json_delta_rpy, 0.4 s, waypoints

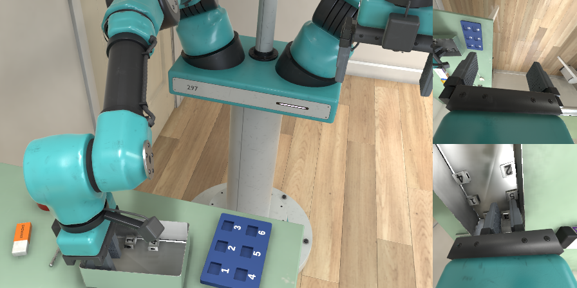R 828 -70 32, -2 13 -99, 98 18 0, 19. L 636 268 312, 0 0 -100, 0 100 0, 94. Camera 1175 201 612, -73 -21 -65, -29 96 2

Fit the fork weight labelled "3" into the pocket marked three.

{"right": {"position": {"x": -13.3, "y": 20.5, "z": 61.0}, "rotation": {"roll": 0.1, "pitch": -0.1, "yaw": -0.7}, "grip": 0.15}}
